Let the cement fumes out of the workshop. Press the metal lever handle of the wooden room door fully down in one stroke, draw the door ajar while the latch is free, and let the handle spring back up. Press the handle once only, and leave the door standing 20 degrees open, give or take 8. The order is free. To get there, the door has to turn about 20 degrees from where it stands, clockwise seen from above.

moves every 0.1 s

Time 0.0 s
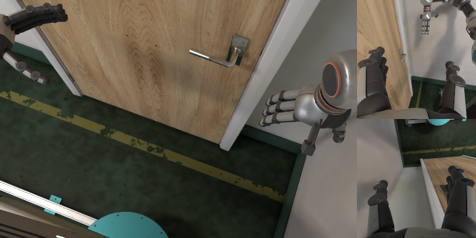C573 R564677302500600500406500535126t500425645i523574647m500574647r477574647e585617222 L435672343599507487486511402126t500576645i523426647m500426647r477426647e358741317

Li500502500m500502500r500502500
Li500504500m500504500r500504500
Li500519505m500519505r500519505
Li500521505m500521505r500521505
Li500521504m500521504r500521504
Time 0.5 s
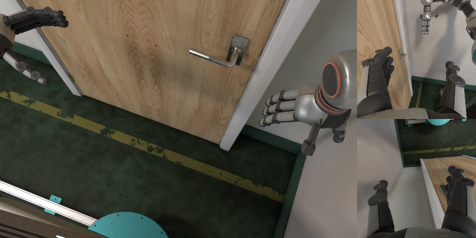C573 R564677302500600500406500535126t500425645i523574647m500574647r477574647e585617222 L435672343599507487486511402115t500576645i523443651m500443651r477443651e358741317

Li500521502m500521502r500521502
Li500521501m500521501r500521501
Li500521500m500521500r500521500
Li500521498m500521498r500521498
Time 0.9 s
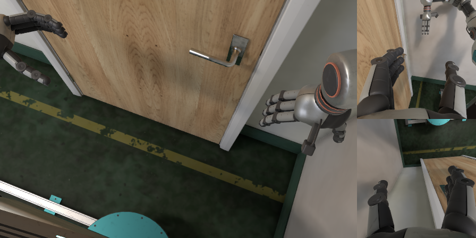C573 R564677302500600500406500535126t500425645i523574647m500574647r477574647e585617222 L435672343599507487486511402092t500576645i523467652m500467652r477467652e358741317

Li500520497m500520497r500520497
Li500520496m500520496r500520496
Li500519494m500519494r500519494
Li500518493m500518493r500518493
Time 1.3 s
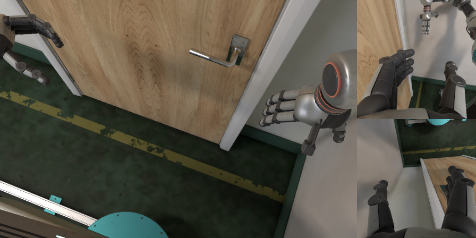C573 R564677302500600500406500535126t500425645i523574647m500574647r477574647e585617222 L435672343599507487486511402069t500576645i523490647m500490647r477490647e358741317

Li500514494m500514494r500514494
L504501500501500501500i500510494m500510494r500510494
L511503501502499503500i500507494m500507494r500507494
L521506501504498507500i500505495m500505495r500505495
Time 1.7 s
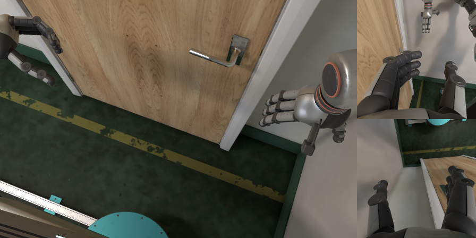C573 R564677302500600500406500535126t500425645i523574647m500574647r477574647e585617222 L438673343599511488487513402056t500576645i523502639m500502639r477502639e358741317

L531508501505496511500
L540510502507495513500
L546512503508495515500
L548514503509495516500e520475529
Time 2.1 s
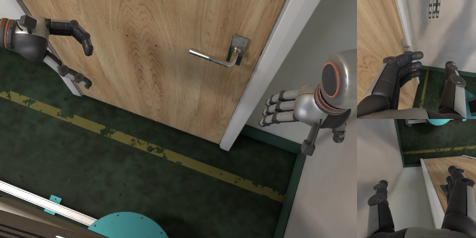C573 R564677302500600500406500535126t500425645i523574647m500574647r477574647e585617222 L456679344595532497489521403054t500576645i523504638m500504638r477504638e361732327

L549515503509495516500e527474529
L550514504509494516500e532473528
L550515505509494516500e538472526
L549515505509494517500e542472524
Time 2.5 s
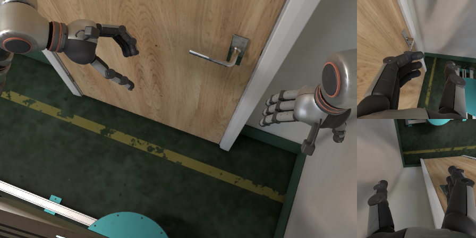C573 R564677302500600500406500535126t500425645i523574647m500574647r477574647e585617222 L478686346584553509491531405054t500576645i523504638m500504638r477504638e374721339

L549516506509494517500
L549516507509495516500
L549517508510495516500
L548518510510494516500
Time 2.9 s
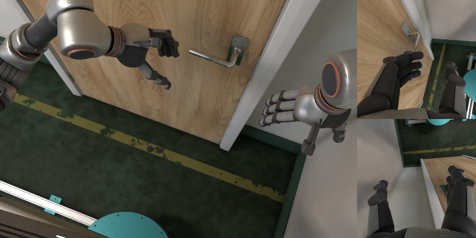C573 R564677302500600500406500535126t500425645i523574647m500574647r477574647e585617222 L499694350567570524489542410054t500576645i523504638m500504638r477504638e394709346

L547519512509494516500e551476502
L545521514509495516500e550478498
L543523517509495516500e547477495
L535522519508495515500e541481493
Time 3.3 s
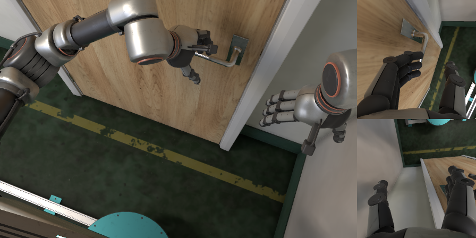C573 R564677302500600500406500535126t500425645i523574647m500574647r477574647e585617222 L517703358547580538484549414054t500576645i523504638m500504638r477504638e415698346

L525519518507496512500
L516514515506497508500
L509509512504498505500
L504505507
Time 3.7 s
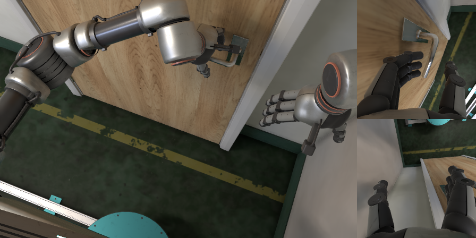C573 R564677302500600500406500535126t500425645i523574647m500574647r477574647e585617222 L523709364536582545482553417054t500576645i523504638m500504638r477504638e425694344

hold
L500501500500500500500
hold
hold
L502505503
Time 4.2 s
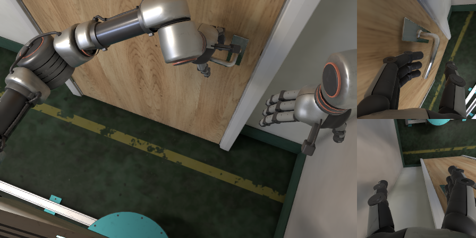C573 R564677302500600500406500535126t500425645i523574647m500574647r477574647e585617222 L523709364536582545482553417054t500576645i523504638m500504638r477504638e425694344

L506512508
L506521509
L503530506499500501500
L501535502498501501500
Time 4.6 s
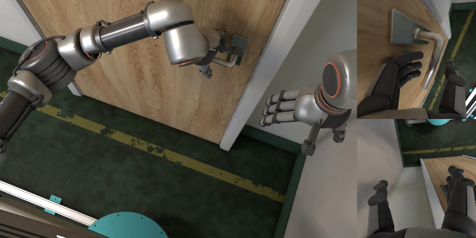C573 R564677302500600500406500535126t500425645i523574647m500574647r477574647e585617222 L525720367535583544481552417054t500576645i523504638m500504638r477504638e426697343

L500539500496501501500e497522495
L500538500496501501500e498522494
L500534500497501501500e499517495
L500527499497501500500e498514496
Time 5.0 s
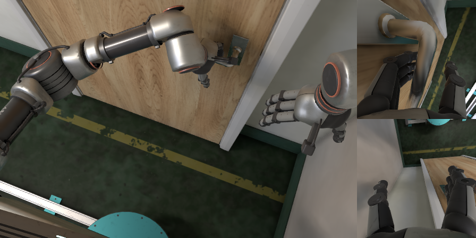C573 R564677302500600500406500535126t500425645i523574647m500574647r477574647e585617222 L525736367534586539479547414054t500576645i523504638m500504638r477504638e424706341

L501521499497500498500
L503515498497500495500
L506510498496500490500
L509509497495500486500
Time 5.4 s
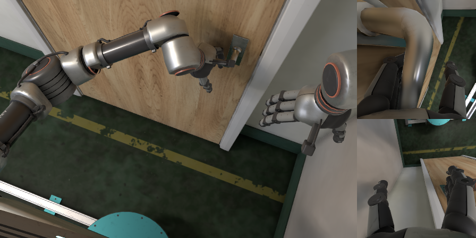C573 R564677302500600500406500535126t500425645i523574647m500574647r477574647e585617222 L527741366543584534484544412054t500576645i523504638m500504638r477504638e422711339

L511509496494500483500
L512508495494500482500
L513508495494500482500
L513507495494500482500e490528487
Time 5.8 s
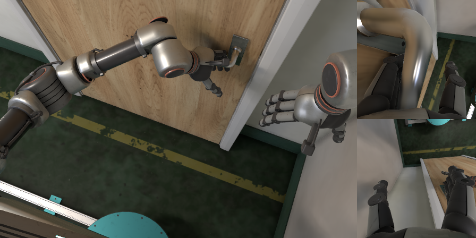C573 R564677302500600500406500535126t500425645i523574647m500574647r477574647e585617222 L533744364563573526494538408054t500576645i523504638m500504638r477504638e417721336

L513506495494500482500e492528485
L514505495494499482500
L514504495494499482500
L514504495494499483500r500500499
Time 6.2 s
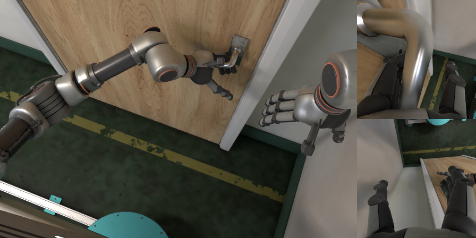C573 R564677302500600500406500535126t500425645i523574647m500574647r477574647e585617222 L539744362579557520502530405054t500576645i523504638m500504638r477504638e414731331

L513503495494499484500
L511502496496500487500
L508502497497499491500
L506504495498499494500r500499501
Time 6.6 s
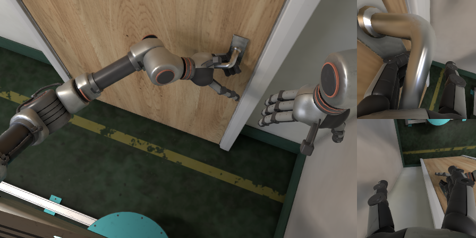C573 R563677302500600500406500535126t500425645i523574647m500574647r477574647e585617222 L541743361587546517506524403054t500576645i523504638m500504638r477504636e414736327

L503506491499500497500r500499502
L500506486499501498500r500498503
L498506480499501498500r500498503
L494506473499502498500r500499502e488516488
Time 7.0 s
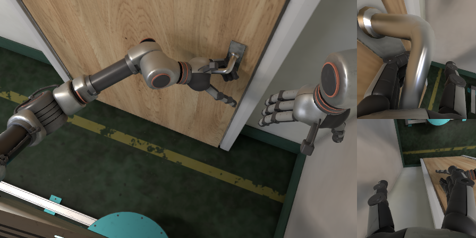C573 R564677302500600500406500535126t500425645i523574647m500574647r477574647e585617222 L539743355588546513502524403054t500576645i523504638m500504638r477502640e411737326

L490506466499503498500r500501500
L486506461500504498500r500503497
L483506456500505498500r500504495
L480506453499506498500r500502495e475519485
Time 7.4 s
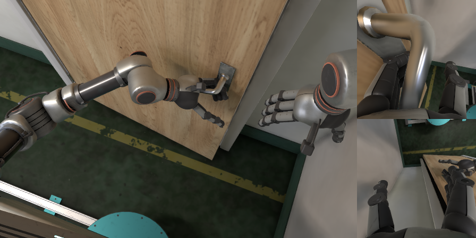C573 R564677302500600500406500535126t500425645i523574647m500574647r477574647e585617222 L530743339589546505493525403054t500576645i523504638m500504638r477506636e402742324

L478506452498507498500r500501496
L477506453499506498500r500499499
L476506454499506498500r500497502
L477506457498506498500r500494506
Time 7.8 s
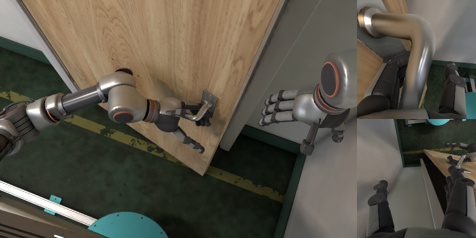C573 R563677302500600500406500535126t500425645i523574647m500574647r477574647e585617222 L518743321589546494481524405054t500576645i523504638m500504638r477505635e390746321

L479506462498505498500r500495505e477511485
L483506468498504498500r500497505e481510486
L488506474498503498500r500499503e484509488
L493506480499502499500r500502501e489507489
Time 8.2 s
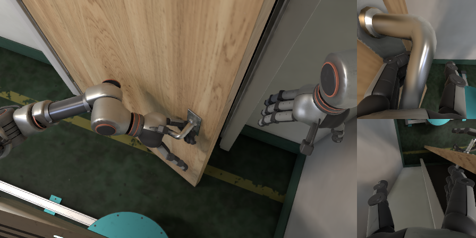C573 R563677302500600500406500535126t500425645i523574647m500574647r477574647e585617222 L509743310588545487474524407054t500576645i523504638m500504638r477501641e381748318

L497506485499501499500r500505498e493506490
L501506490r500507494
L504506493
Lr500502496
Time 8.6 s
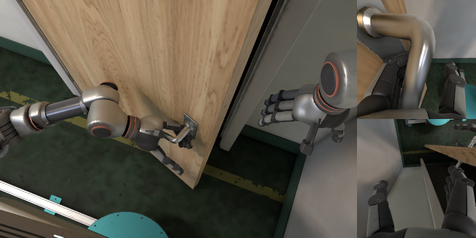C573 R563677302500600500406500535126t500425645i523574647m500574647r477574647e585617222 L507743308588546485472524407054t500576645i523504638m500504638r477508636e379748317

Lr500499497
Lr500495500
L504506496500498500500r500491503
L502506498502498503500r500489506
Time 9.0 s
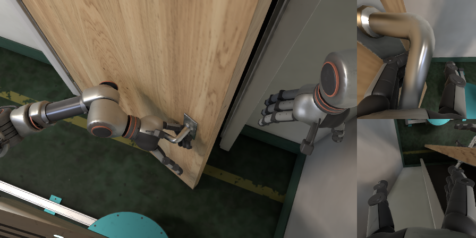C573 R564677302500600500406500535126t500425645i523574647m500574647r477574647e585617222 L507744308587548485471525408054t500576645i523504638m500504638r477503636e379747318

L499505501506497506500r500491507
L496504504509497509500r500497504
L493501507511498512500r500503502
L491500508512498514500r500509499
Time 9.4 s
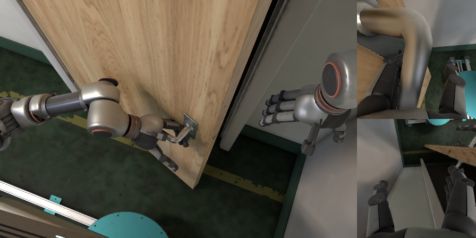C573 R564677302500600500406500535126t500425645i523574647m500574647r477574647e585617222 L504745310579561494467533411054t500576645i523504638m500504638r477499641e382743323

L491499508512498514500r500511497
L491497508512499514500r500514493
L491496508512499515500r500511491
L491495508512499515500r500504495
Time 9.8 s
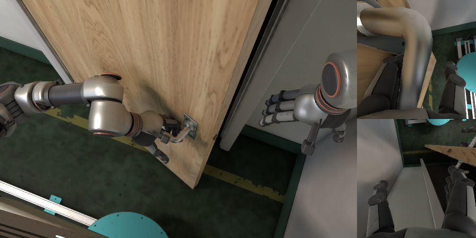C573 R564677302500600500406500535126t500425645i523574647m500574647r477574647e585617222 L499743314564576506460541418054t500576645i523504638m500504638r477513634e388734331

L491493508513499515500r500494499e524479516
L491490508513498515500r500491501
L490489509511498513500r500490503
L487489511509499511500r500487506
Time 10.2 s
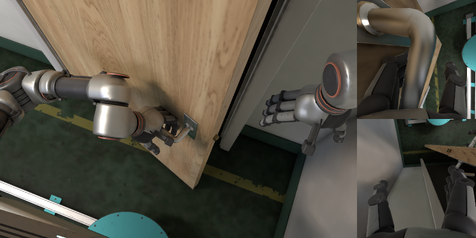C573 R564677302500600500406500535126t500425645i523574647m500574647r477574647e585617222 L494739319548585520452545425054t500576645i523504638m500504638r477505635e396725338

L482491515506500507500r500486508
L477493519r500493506
L472496523r500503502e467497502
L469498525r500511498
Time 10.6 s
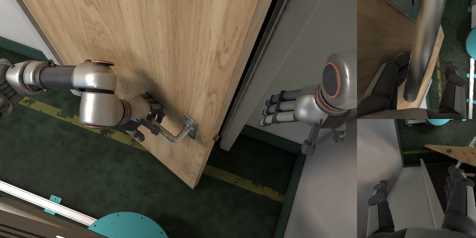C573 R564677302500600500406500535126t500425645i523574647m500574647r477574647e585617222 L483737327545586523450546426054t500576645i523504638m500504638r477497641e388720341

L468499520r500509496
L467500511498500500500r500505497
L466500496497500500500
L464500481497500500500
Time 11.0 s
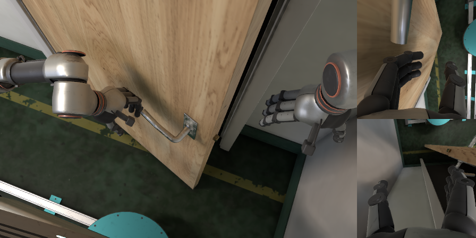C573 R564677302500600500406500535126t500425645i523574647m500574647r477574647e585617221 L469736329545587521450544425054t500576645i523504638m500504638r477505638e371719339

L466500474497500499500
L471500473496501499500
L479501477e483503492
L486501485498500500500
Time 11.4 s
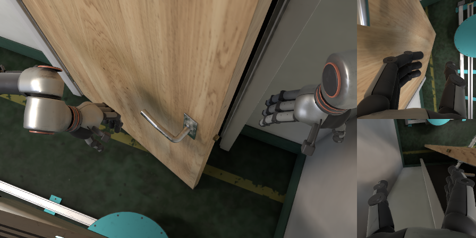C573 R564677302500600500406500535126t500425645i523574647m500574647r477574647e585617222 L457737318547587517450542424054t500576645i523504638m500504638r477505638e359719335

L493501492
L498500497
hold
hold
Lt500491502i500474508m500474508r500474508
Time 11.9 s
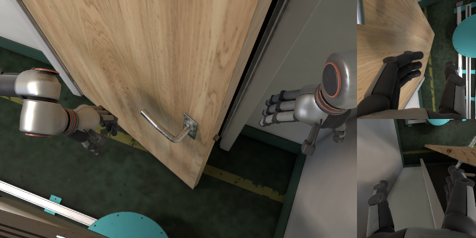C573 R564677302500600500406500535126t500425645i523574647m500574647r477574647e585617222 L456737317547587517451541423054t500576645i523504638m500504638r477505638e358719335

Lt500478500i500446509m500446509r500445509
Lt500488500i500445508m500445508r500445508
Lt500496498i500460503m500460503r500458503
Lt500509499i500467499m500468499r500472499
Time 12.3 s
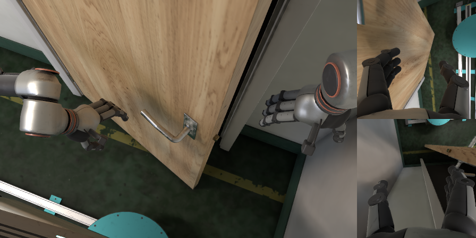C573 R564677302500600500406500535126t500425645i523574647m500574647r477574647e585617222 L456737317546587517451541423092t500562646i523452648m500452648r477452648e358719335

Lt500514499i500478500m500478500r500476499
Lr500484500
Li500490499m500489499r500489499
Lr500495499
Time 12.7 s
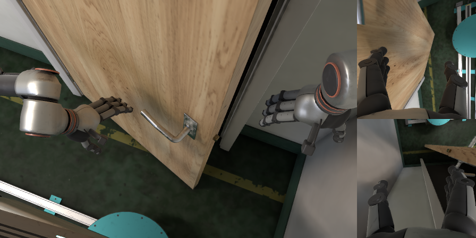C573 R564677302500600500406500535126t500425645i523574647m500574647r477574647e585617222 L456737317547587517451541423126t500574645i523430648m500429648r477429647e358719335

hold
hold
hold
hold
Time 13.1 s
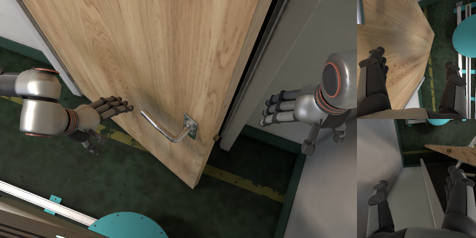C573 R564677302500600500406500535126t500425645i523574647m500574647r477574647e585617222 L456737317547587517451541423126t500576645i523426647m500425647r477426647e358719335

hold
hold
hold
hold
